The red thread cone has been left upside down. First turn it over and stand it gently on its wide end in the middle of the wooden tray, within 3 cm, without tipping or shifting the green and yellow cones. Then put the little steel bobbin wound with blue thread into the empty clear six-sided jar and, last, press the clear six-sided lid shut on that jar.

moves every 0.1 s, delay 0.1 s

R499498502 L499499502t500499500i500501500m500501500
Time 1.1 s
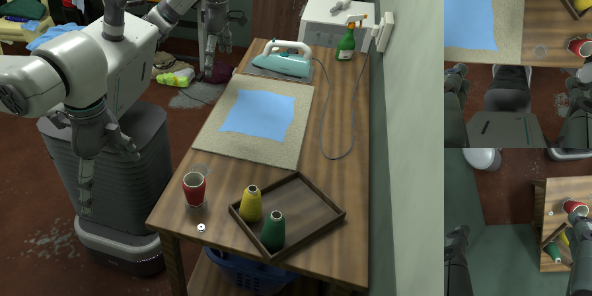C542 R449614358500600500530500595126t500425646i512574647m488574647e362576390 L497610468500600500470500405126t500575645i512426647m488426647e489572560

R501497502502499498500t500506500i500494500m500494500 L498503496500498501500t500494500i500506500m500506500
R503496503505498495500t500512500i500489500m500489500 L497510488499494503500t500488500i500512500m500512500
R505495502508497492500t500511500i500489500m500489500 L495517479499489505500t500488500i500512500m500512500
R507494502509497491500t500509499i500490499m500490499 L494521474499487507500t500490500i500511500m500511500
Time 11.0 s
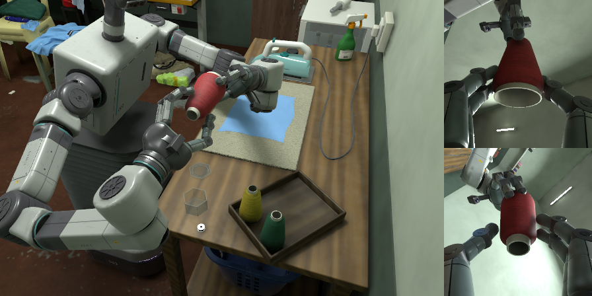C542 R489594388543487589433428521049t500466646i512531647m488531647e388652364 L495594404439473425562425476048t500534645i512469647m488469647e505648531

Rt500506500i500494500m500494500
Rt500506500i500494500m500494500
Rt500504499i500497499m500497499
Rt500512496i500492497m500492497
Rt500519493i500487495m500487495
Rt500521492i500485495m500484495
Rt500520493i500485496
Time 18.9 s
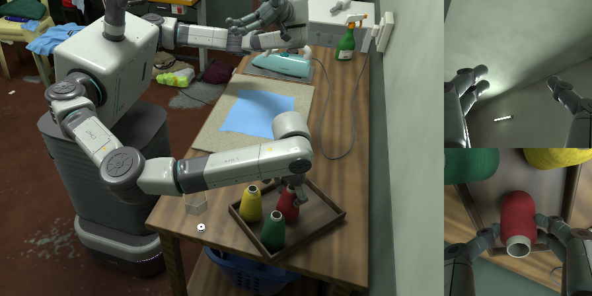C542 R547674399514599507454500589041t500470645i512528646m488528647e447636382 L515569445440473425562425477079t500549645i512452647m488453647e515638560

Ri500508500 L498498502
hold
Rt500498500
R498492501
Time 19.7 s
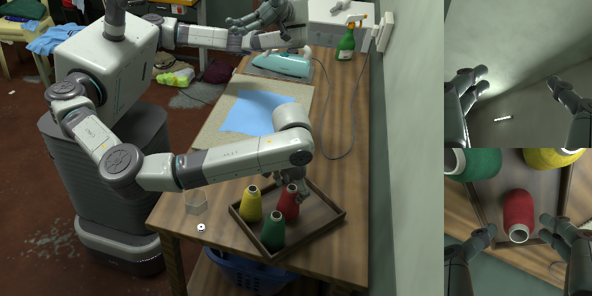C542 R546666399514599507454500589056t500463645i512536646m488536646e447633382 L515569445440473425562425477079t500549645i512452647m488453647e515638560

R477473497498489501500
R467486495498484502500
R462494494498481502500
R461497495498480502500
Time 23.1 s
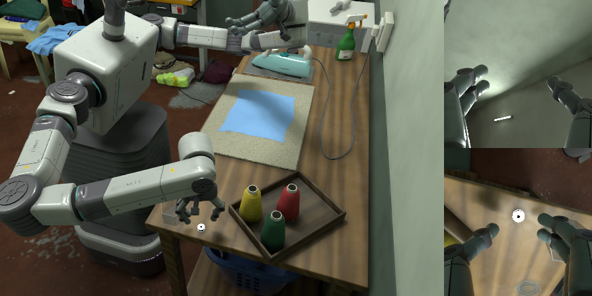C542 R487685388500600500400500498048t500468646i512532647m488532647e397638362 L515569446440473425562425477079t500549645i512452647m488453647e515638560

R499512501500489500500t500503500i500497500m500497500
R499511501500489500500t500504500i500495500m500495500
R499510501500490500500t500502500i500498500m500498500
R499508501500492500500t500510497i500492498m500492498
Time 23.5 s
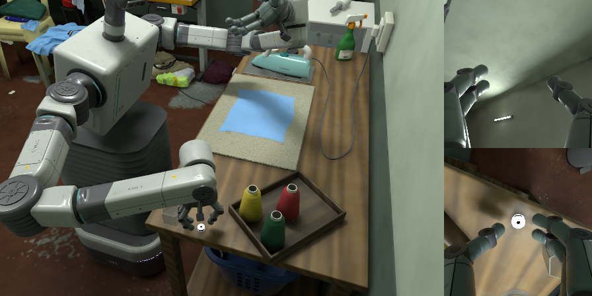C542 R487691388500600500401500483036t500474645i512526646m488526646e396638362 L515569446440473425562425477079t500549645i512452647m488453647e515638560

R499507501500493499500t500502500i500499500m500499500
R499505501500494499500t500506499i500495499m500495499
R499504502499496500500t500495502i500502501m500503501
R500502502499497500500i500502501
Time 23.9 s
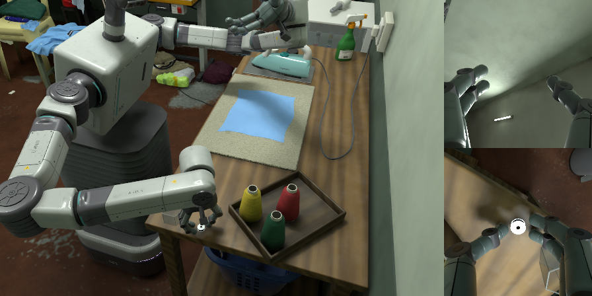C542 R486694388500600500404500473027t500479644i512523646m488522646e396639362 L515569446440473425562425477079t500549645i512452647m488453647e515638560

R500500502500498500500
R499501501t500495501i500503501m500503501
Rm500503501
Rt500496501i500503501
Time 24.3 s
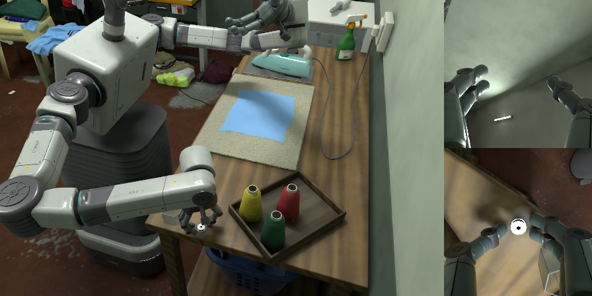C542 R486694389500600500405500470030t500476645i512523646m488523646e396639362 L515569446440473425562425477079t500549645i512452647m488453647e515638560

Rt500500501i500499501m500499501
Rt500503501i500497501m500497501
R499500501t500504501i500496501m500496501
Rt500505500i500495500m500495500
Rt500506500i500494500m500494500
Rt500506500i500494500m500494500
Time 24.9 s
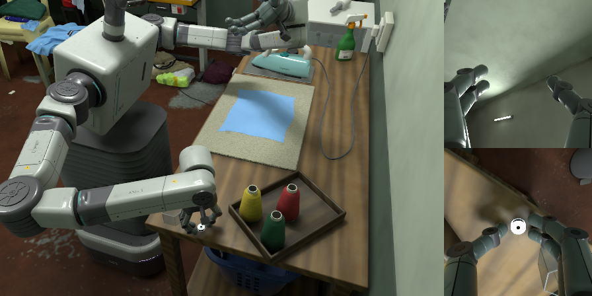C542 R486694388500600500405500470025t500478646i512520647m488520647e396639362 L515569446440473425562425477079t500549645i512452647m488453647e515638560

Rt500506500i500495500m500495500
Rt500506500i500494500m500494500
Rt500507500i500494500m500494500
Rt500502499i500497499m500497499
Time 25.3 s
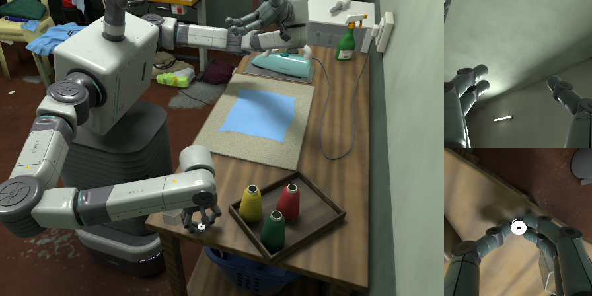C542 R487694389501600500405501470015t500482646i512514647m488514647e396639362 L515569446440473425562425477079t500549645i512452647m488453647e515638560

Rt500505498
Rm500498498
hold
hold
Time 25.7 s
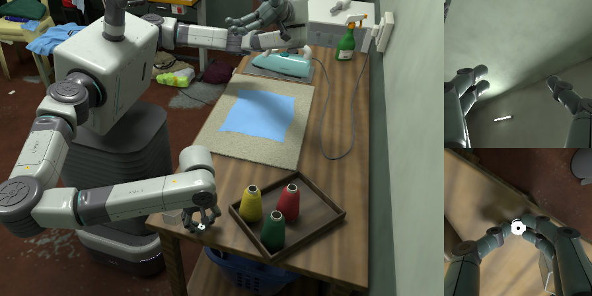C542 R487694389501600500405501470013t500483646i512513647m488513647e396639362 L515569446440473425562425477079t500549645i512452647m488453647e515638560

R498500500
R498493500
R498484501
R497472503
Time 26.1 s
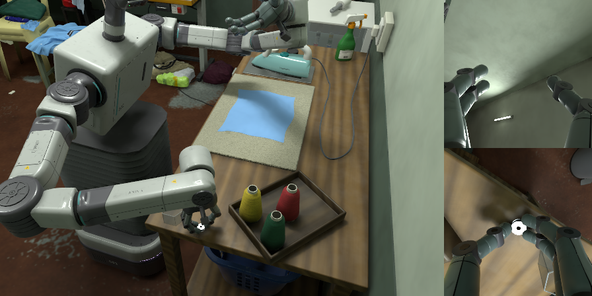C542 R486694388500600500405500470012t500484646i512513647m488513646e396639362 L515569446440473425562425477079t500549645i512452647m488453647e515638560

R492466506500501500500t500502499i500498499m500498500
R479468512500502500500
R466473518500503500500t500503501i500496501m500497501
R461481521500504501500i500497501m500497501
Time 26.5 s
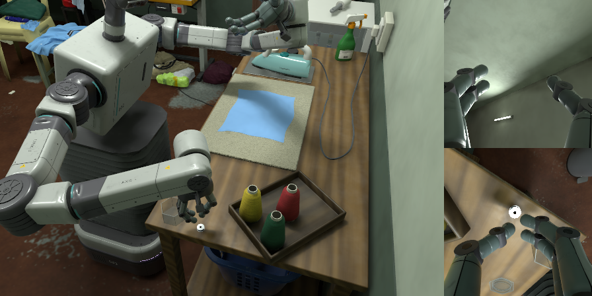C542 R483682390500600500404500471006t500488644i512511646m488511646e393637362 L515569446440473425562425477079t500549645i512452647m488453647e515638560

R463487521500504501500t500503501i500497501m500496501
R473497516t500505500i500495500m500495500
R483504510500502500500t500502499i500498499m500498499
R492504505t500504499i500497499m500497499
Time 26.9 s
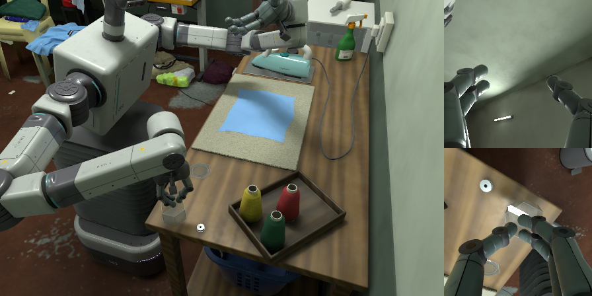C542 R468677398500600500403500476000t500491646i512507647m488507647e382634362 L515569446440473425562425477079t500549645i512452647m488453647e515638560

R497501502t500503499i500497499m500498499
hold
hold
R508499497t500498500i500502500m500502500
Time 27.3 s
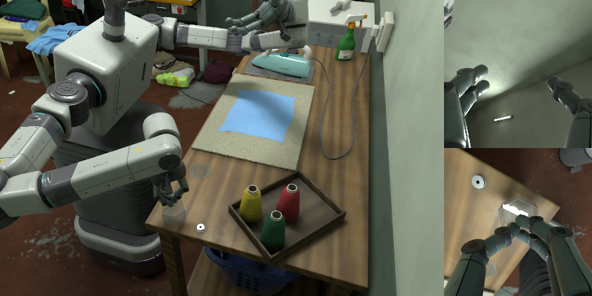C542 R467679399500600500403500477000t500494645i512505646m488505646e381634362 L515569445440473425562425477079t500549645i512452647m488453647e515638560

R519499491t500489501i500511501m500511501
R529500485t500482500i500517500m500518500
R534501482t500483500i500518500m500517500
R534505482t500489500i500512500
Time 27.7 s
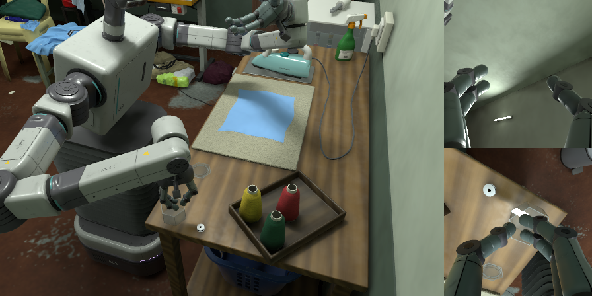C542 R473679395500600500403500477011t500485646i512512647m488513647e386635362 L515569446440473425562425477079t500549645i512452647m488453647e515638560

R530510485
R520518490
R509524496
R501524500
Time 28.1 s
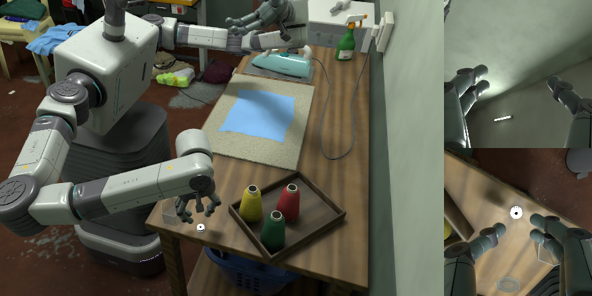C542 R486684389500600500403500477032t500475646i512524647m488524646e396638362 L515569445440473425562425477079t500549645i512452647m488453647e515638560

R500521501
R499515501
R499511501
R499505501
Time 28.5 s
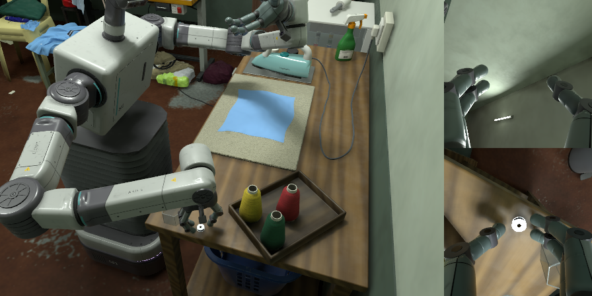C542 R486693388500600500403500477033t500474646i512524647m488524646e396640362 L515569446440473425562425477079t500549645i512452647m488453647e515638560

hold
hold
Rt500501500i500499500m500499500
Rt500505500i500496500m500496500
hold
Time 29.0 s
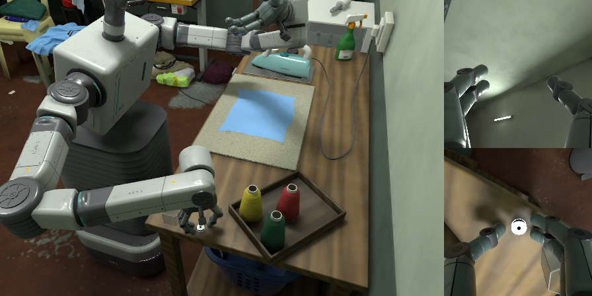C542 R486694388500600500403500477033t500475645i512524646m488524646e396640362 L515569446440473425562425477079t500549645i512452647m488453647e515638560

Ri500496500m500496500
Rt500505500i500496500m500496500
Rt500505500i500496500m500496500
Rt500505500i500496500m500496500
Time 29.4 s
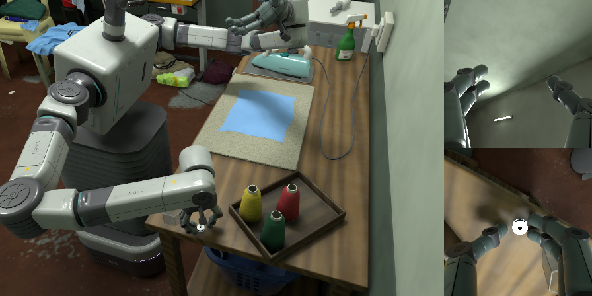C542 R487694388501600500403501477025t500478646i512521646m488520646e396640362 L515569446440473425562425477079t500549645i512452647m488453647e515638560

R498501501t500506499i500496500m500496500
Ri500496500m500496500
Rt500506499i500496500m500496500
Rt500504500i500496500m500496500
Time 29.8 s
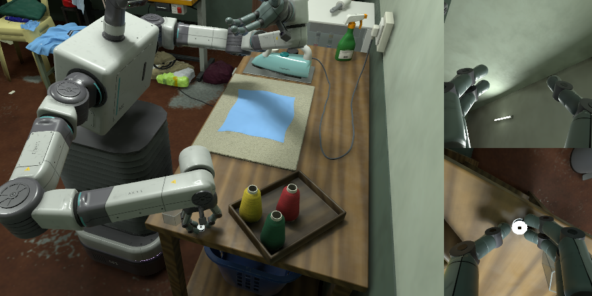C542 R487694388501600500403501477016t500482645i512516646m488515646e395640362 L515569446440473425562425477079t500549645i512452647m488453647e515638560

Rt500499500i500496500m500501500
Rt500499500i500501500m500501500
Rt500503499i500499499m500498499
Rt500505499i500498499m500497499
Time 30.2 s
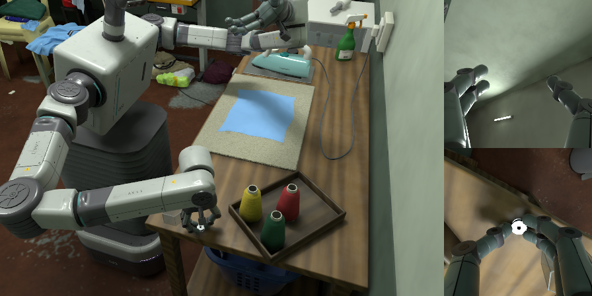C542 R486694388500600500403500477013t500484645i512514646m488514646e396641362 L515569446439473425562425477079t500549645i512452647m488453647e515638560

Rt500504499
hold
hold
R499498501
R499496501
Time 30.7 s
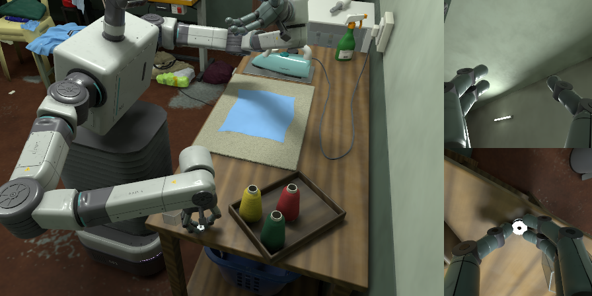C542 R487694388501600500403501477012t500485645i512514646m488514646e396641362 L515569446440473425562425477079t500549645i512452647m488453647e515638560

R499493501
R499489501
R499484501
R499480502
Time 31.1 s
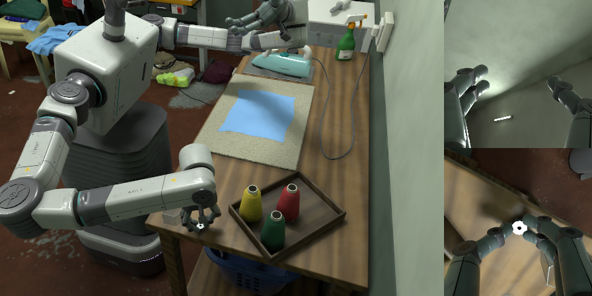C542 R486692388500600500403500477012t500485645i512514646m488514646e396640362 L515569445440473425562425477079t500549645i512452647m488453647e515638560

R498473502
R495468504
R483473511
R469483518
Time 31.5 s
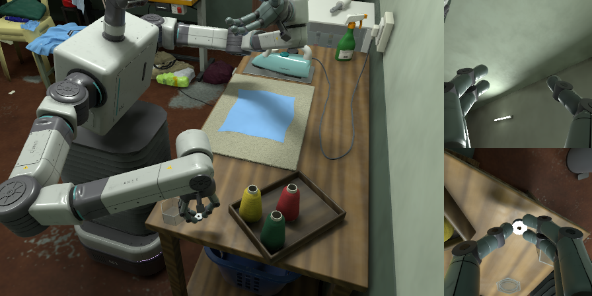C542 R485681389500600500403500477012t500485645i512514646m488514646e396638362 L515569446440473425562425477079t500549645i512452647m488453647e515638560

R462492520
R464498519
R470500516
R478500513
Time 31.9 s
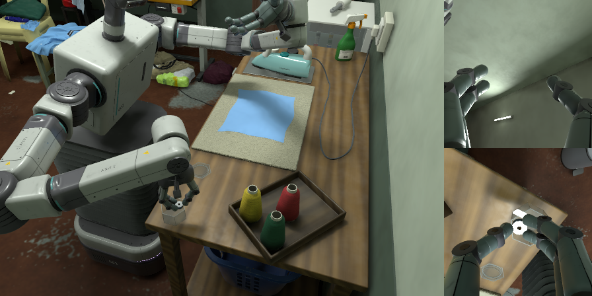C542 R470679397501600499403500477012t500485645i512514646m488514646e385635362 L515569446439473425562425477079t500549645i512452647m488453647e515638560

R488499508
R495499503500500501500
hold
hold
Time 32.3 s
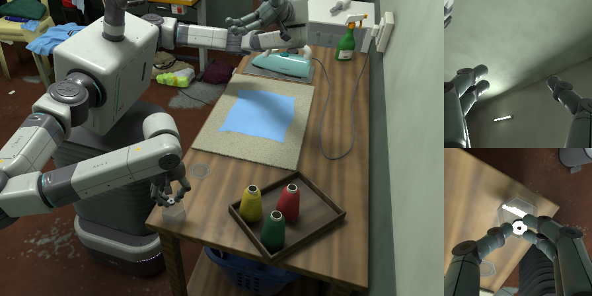C542 R466679399500600500403500477012t500485645i512514646m488514646e380634362 L515569446440473425562425477079t500549645i512452647m488453647e515638560

R500505501
R500511501
R500513501
R500510501
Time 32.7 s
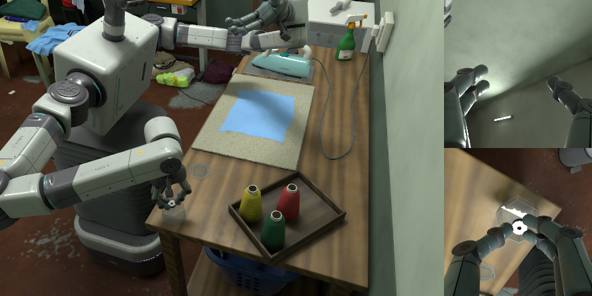C542 R466682399500600500403499477012t500485645i512514646m488514646e381634362 L515569446440473425562425477079t500549645i512452647m488453647e515638560

hold
hold
hold
Rt500502500i500499500m500498500
Rt500499500i500499500m500499500
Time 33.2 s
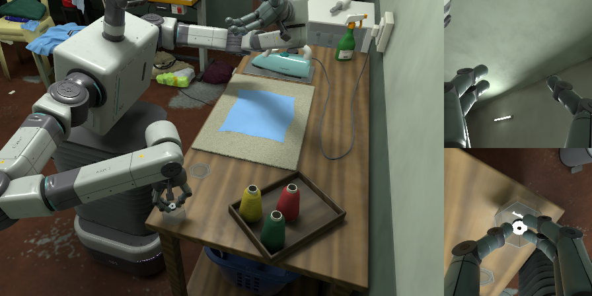C542 R466685399500600500403499477012t500485645i512514646m488514646e380635362 L515569446440473425562425477079t500549645i512452647m488453647e515638560

Ri500501500m500501500
Rt500498500i500502500m500502500
Rt500498500i500503500m500503500
hold
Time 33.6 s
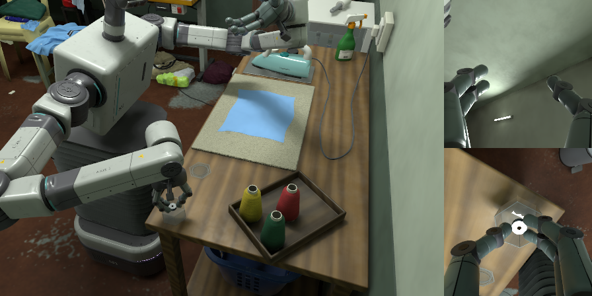C542 R467685399500600500403500477015t500483645i512515646m488515646e380635362 L515569446440473425562425477079t500549645i512452647m488453647e515638560

Ri500502500m500502500
Rt500499500m500502500
R499496502t500499500i500501500
R499492502i500501500
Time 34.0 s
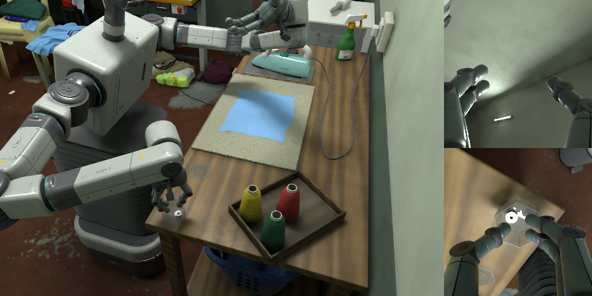C542 R466684399500600500403500477019t500481645i512517646m488517646e380635362 L515569446440473425562425477079t500549645i512452647m488453647e515638560

R500487501
R500484501
R499487501
R499493501
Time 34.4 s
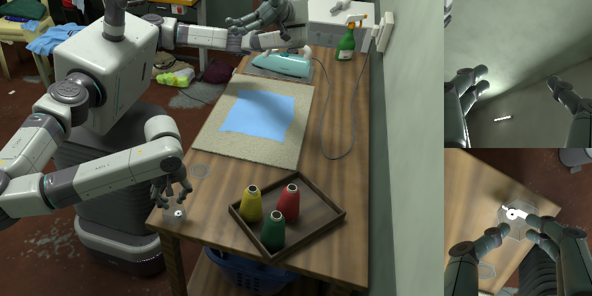C542 R467680399500600500403500477020t500481645i512518646m488518646e381635362 L515569446440473425562425477079t500549645i512452647m488453647e515638560

R499497501
hold
hold
R503497511t500494500i500506500m500506500
R507495522t500488500i500512500m500512500e523503498
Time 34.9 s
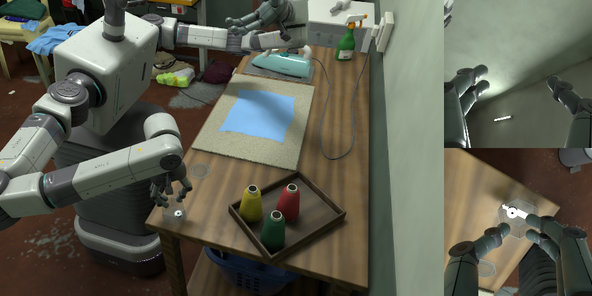C542 R467679399500600500403500477020t500481645i512518646m488518646e381634362 L515569446440473425562425477079t500549645i512452647m488453647e515638560

R512497534t500484500i500516500m500516500e532505497
R515499542t500482500i500518500m500518500
R516501547500501500500t500482500i500519500m500519500
R516501548t500481500i500519500m500519500
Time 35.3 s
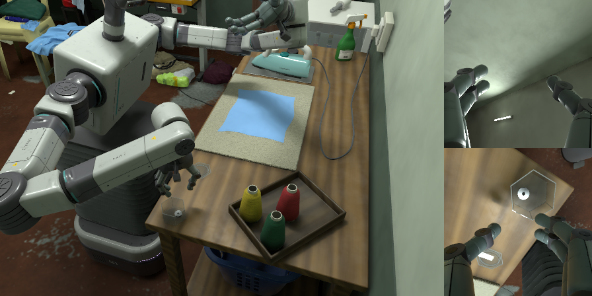C542 R471679411500600500403500477051t500465646i512533647m488533647e393636362 L515569446440473425562425477079t500549645i512452647m488453647e515638560

R516501548t500486500i500514500m500515500
R516501549
R515501545i500504500m500504500e549506514
R513502539
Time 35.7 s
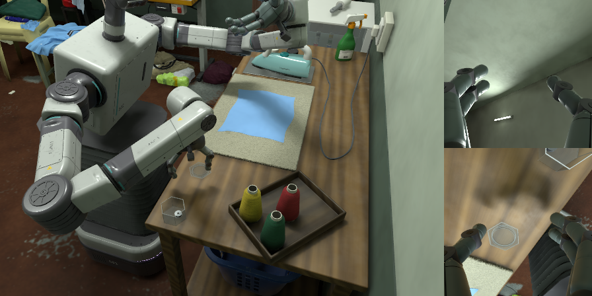C542 R478680431500600500403499478088t500447646i512551647m488552647e414641365 L515569445439473425562425477079t500549645i512452647m488453647e515638560

R510505529500501499500
R506508520
R502506509
hold
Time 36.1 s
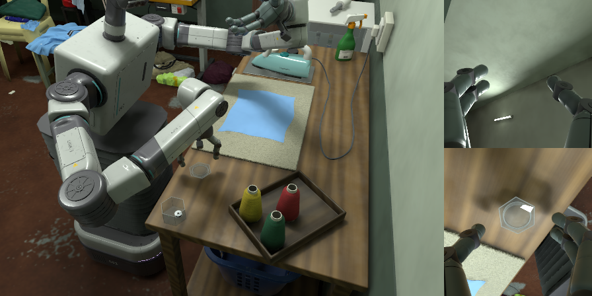C542 R482682443500600499402500479090t500446646i512553647m488553647e427643370 L515569446440473425562425477079t500549645i512452647m488453647e515638560

hold
hold
R499509501t500505500i500498500m500498500
R499520501t500508500i500496500m500496500
